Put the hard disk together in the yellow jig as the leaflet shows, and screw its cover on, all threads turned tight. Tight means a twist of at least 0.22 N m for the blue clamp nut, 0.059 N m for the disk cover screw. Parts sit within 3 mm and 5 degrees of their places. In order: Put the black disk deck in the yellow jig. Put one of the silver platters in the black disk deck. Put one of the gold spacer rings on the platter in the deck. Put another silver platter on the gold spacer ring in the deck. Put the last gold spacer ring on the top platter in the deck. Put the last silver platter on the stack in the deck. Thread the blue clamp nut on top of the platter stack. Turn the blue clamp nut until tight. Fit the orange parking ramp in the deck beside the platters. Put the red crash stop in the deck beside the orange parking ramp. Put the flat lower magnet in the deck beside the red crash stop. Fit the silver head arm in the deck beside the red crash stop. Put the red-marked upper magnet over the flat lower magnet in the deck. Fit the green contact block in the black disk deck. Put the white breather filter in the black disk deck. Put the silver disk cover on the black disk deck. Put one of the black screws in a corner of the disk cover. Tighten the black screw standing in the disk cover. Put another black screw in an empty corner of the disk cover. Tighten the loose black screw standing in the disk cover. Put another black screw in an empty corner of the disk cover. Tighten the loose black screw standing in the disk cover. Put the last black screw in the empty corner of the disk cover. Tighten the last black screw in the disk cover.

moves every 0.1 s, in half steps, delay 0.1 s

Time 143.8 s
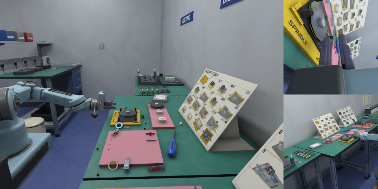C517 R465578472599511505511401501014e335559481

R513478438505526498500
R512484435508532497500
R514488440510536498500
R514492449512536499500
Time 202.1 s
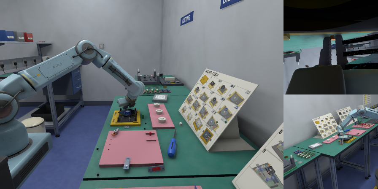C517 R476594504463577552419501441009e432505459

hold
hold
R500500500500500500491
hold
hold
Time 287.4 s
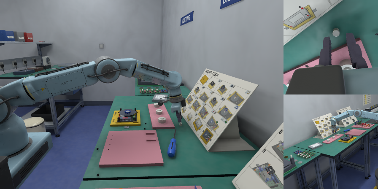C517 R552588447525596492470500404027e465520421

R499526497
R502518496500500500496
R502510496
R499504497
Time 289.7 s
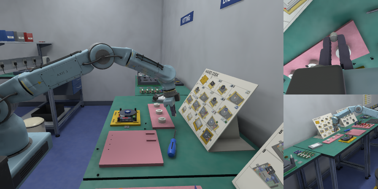C517 R542580448524597490461500408013e459504423

R386478519499546502500e432420529
R384488520499548502500
R384502520499548502500
R384514518497548501500
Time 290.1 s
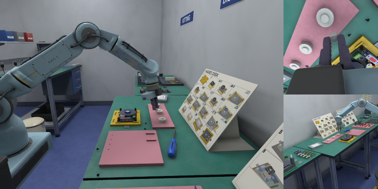C517 R518575451519597484433501425013e444486428

R389524518496546500500
R397528515496542498500
R417528513498534499500
R440524511498524499500e478494519
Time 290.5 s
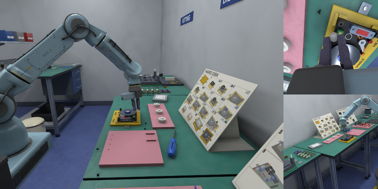C517 R495579455513596477412501452013e431479437

R469514506e492498507
Re497500503
hold
hold
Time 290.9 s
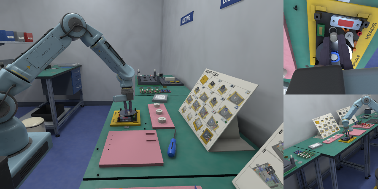C517 R486582456511596475408501462013e428478440

R502510501502502501500
R504520502
R504524500502502501500
R502522501
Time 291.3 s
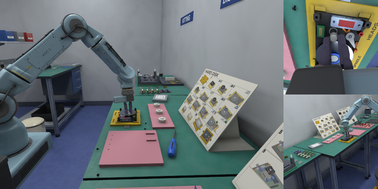C517 R487584456511596475407501463013e429479440

R500514500
hold
hold
R500500500
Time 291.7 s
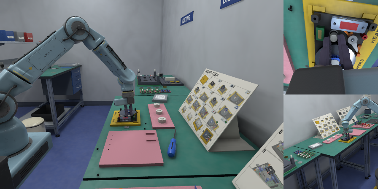C517 R487587456510596476407501463013e430481441

R500504500
R501508498
hold
hold
hold
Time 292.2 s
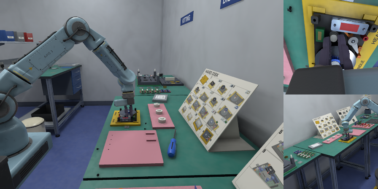C517 R487588456510596476407501463013e431481441

R502500501500498500510
R502500501500498500505
hold
hold
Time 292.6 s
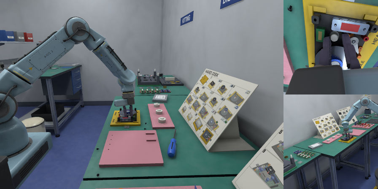C517 R487588456511596476407501462018e431482441

hold
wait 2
R500486504
R501472512503502499506
R515468524509512491500
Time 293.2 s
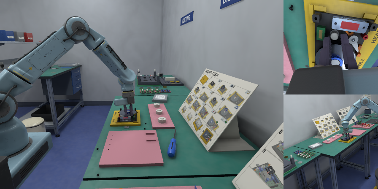C517 R487587457510596476407501462018e430481441

R536470542518526484500
R559474568533544475500
R578476585545558468500
R586478596553566469500
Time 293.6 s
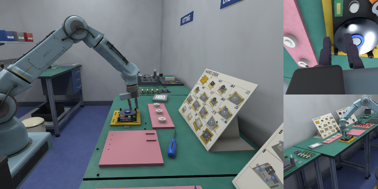C517 R497580469521597490403520488024e429480442

R591478600561568472500
R592482603566566475500e528540515
R592490603571564479500
R595502602576562486500
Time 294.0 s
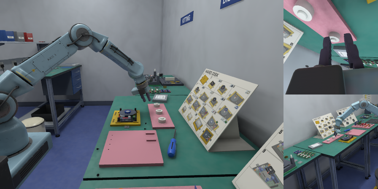C517 R514576488539591514414531540024e433488446

R592510598578558491500
R591514600581554495500
R590516597581550499500
R579522579569538502500
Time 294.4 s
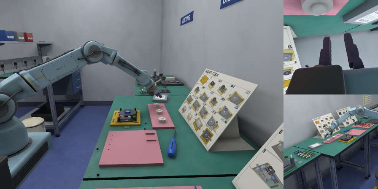C517 R535578513559568543447493584024e442505450

R564526562556526501500
R549530542539516500500
R536534527522510501500
R519526517509504500500
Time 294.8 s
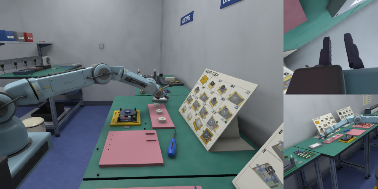C517 R548584525566552554462461584024e450530452

R504514511
hold
R502500501
hold
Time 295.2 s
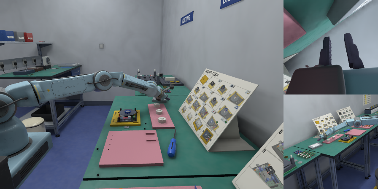C517 R549586527567550555463459583024e450539453

hold
R498502499
R494514499502502505500
R492524499503506512500
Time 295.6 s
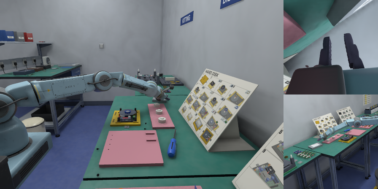C517 R548587527567551555463459583024e450540453

R491524500503506512500
R492518503
R498514499501500503500
R499510497
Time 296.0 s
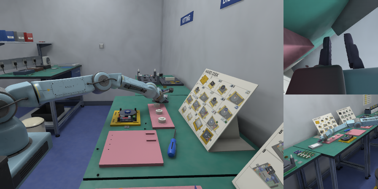C517 R547591527565554554468455583024e449542455

R491504500
R477504503499500502500
R459504504498498505500e484442511
R445504501495498511500e477430512
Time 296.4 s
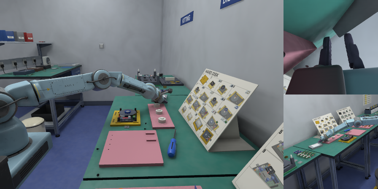C517 R544592527564555554469454583024e448538455

R435504497493498515500e472428514
R434504497494500519500e466438518
R434506497493502521500
R435506497494502519500
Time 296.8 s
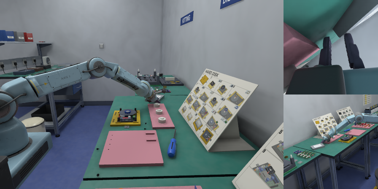C517 R533592526558562552473454585024e443524458

R437506498494500517500
R441506495496500514500e462466520
R453504497496500509500e470472513
R469504497e486478502
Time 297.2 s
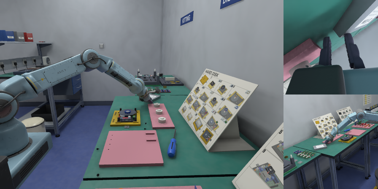C517 R519592525551570550480453586024e435514462

R484504497497498501500e496488500
hold
hold
hold
R490504498
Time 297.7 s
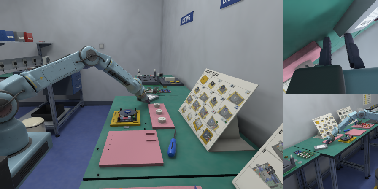C517 R516592525550571549480454587024e433511462

R479502497500498500500
R473502497500496500500
R474502495
R472504494
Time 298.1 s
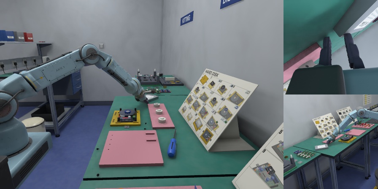C517 R512592524549571550480454586024e435507458

R469502495498496499500
R460498495500494500500
R451498498500492500500
R445496501500492500500
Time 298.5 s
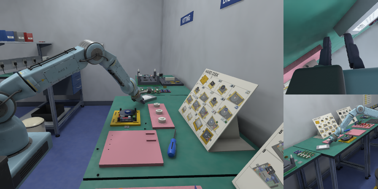C517 R505593523548572551478454586024e445503446

R441496504500492500500
R442498507500492500500
R445498510500492500500
R445500515500492500500
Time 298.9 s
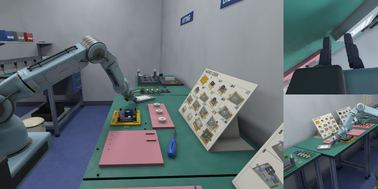C517 R493592524545572553473454585024e448501440

R450500515500492500500
R461500513500494500500
R474500510500496500500
R484502506
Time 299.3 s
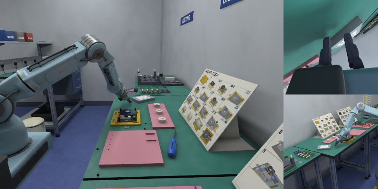C517 R482592527542572556468454583024e447499440

hold
R500500500
hold
R500498500
R500484500
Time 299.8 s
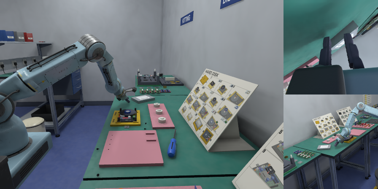C517 R480592527542572556467454583024e446499441

R502466501
R514456504
R529458509501500498500
R554458516503500493500
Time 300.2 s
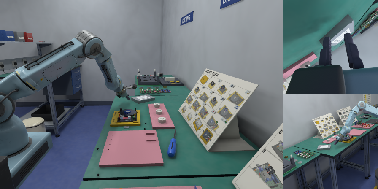C517 R481586528542572556467454583024e443495441

R578458522505502489500
R592470526505504489500
R591484527505504489500
R585496525506504487500
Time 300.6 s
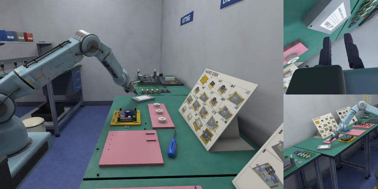C517 R496578532547567558466454582024e439495446

R572504521505502489500e514552524
R564510518502502490500e530558507
R559510520504502491500e543562491
R565518516504502491500
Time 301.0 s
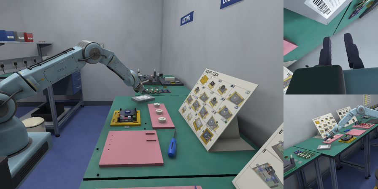C517 R512578537553561559463454581024e441505452

R571528518504502491500
R565540516503502493500
R549540509
R527530503501502498500
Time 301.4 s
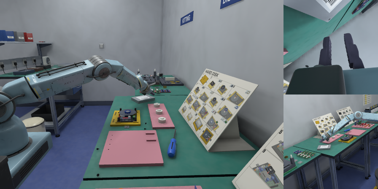C517 R525584541557556560461454580024e451525449

R513516501
hold
hold
hold
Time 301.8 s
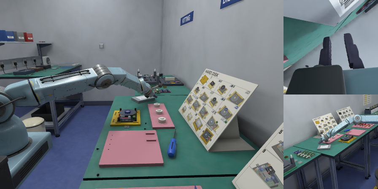C517 R529588542558556559461455580024e453533449

hold
R497512501
R497522503501498498500
R496524505
R498518504
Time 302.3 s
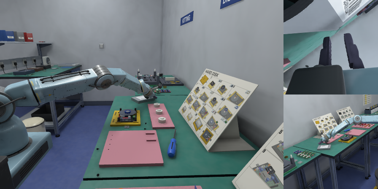C517 R528590542558555560461455580024e452534450

R499512502
R498508499
R493506490498502504500
R487506479496502509500
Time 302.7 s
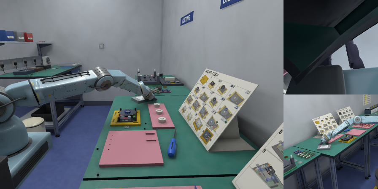C517 R528592543558555560460454580024e452536451

R480504467493506515500
R472504455492508518500
R464504449491510520500
R459504449492510523500
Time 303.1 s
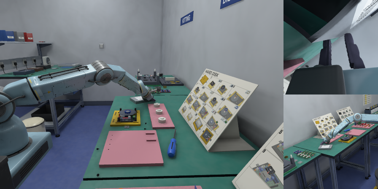C517 R524593536555562556468454583024e453526448

R452504455494508519500
R451504463495504511500
R459504475498500505500
R470506484
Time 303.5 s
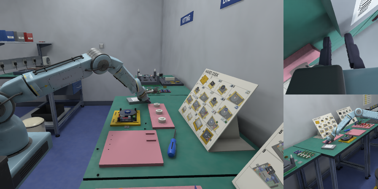C517 R515593526550571550479454586024e450512445

R473512486497498503500
R473510488e447480544
R474512484e430482563
R472510483e429488560
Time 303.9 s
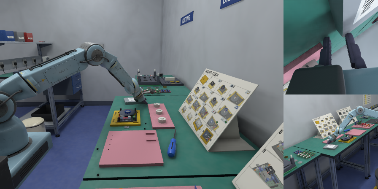C517 R510593523549571550480453586026e441505451

R481508485e448496543
Re479500517
hold
hold
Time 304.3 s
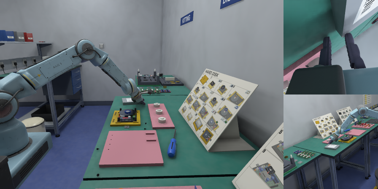C517 R507592520549571550479453586025e430503460

hold
R496506489498500499500
R497504477
R496504461498502499500
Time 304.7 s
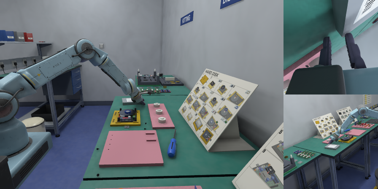C517 R507592519549571550480453586025e429503461

R494504449498504499500
R488504444498504499500
R484504442497504501500
R476504446497504501500
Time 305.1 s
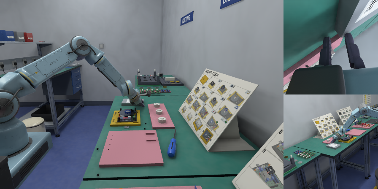C517 R505592508551571549482453587025e424500463

R468504453
R461504461
R460506467
R465506476
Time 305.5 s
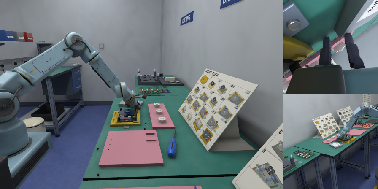C517 R498592497552571548484453587025e418496464

R476506485
R485504493
hold
hold
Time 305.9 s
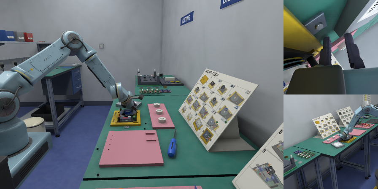C517 R494592494552571548484453587025e414494465

R498506504
R496506505
R488504508498496499500
R475504513498492499500
R458504521498490499500
R448502523499490502500
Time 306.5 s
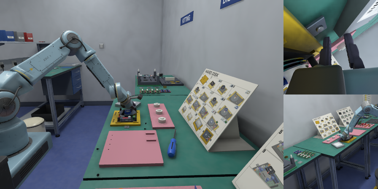C517 R492592495551571548482453587024e412494466

R442502522499488502500
R438504521498488499500
R435504517498488499500
R441504513497488501500
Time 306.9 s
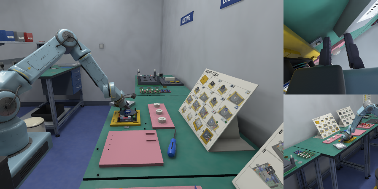C517 R480591498548571552477453585024e405492468

R456504511497490501500
R466504511500492500500
R481504509
hold
